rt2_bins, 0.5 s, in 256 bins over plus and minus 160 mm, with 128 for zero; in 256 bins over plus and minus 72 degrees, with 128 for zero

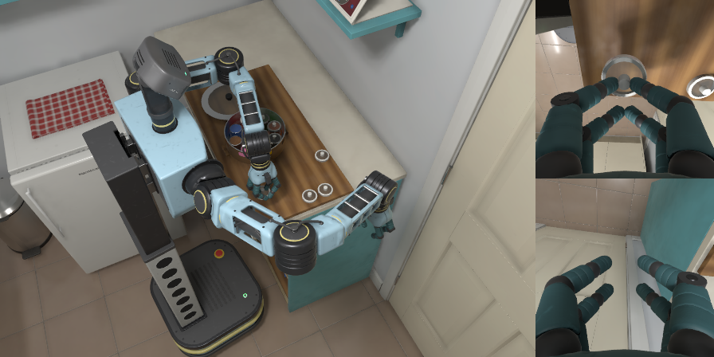R 455 -443 150, 11 0 -99, 0 100 0, 26, tips 19 -21 131, 19 21 131, -19 21 131, -19 -21 131. L 265 -141 105, -1 -12 -99, 100 -7 0, 10, tips 18 12 131, 19 -14 131, -19 -7 129, -19 7 129. Base. Camera -129 -873 1337, 28 51 -81, 85 -53 -4

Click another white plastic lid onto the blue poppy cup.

0 128 128 128 128 128 128 195 128 128 128 128 128 128 128 128 128 128 128 128 158 237 135 128 128 147 255 128 128 128 128 128 128 128 128 128 128 128 128 128 128 128
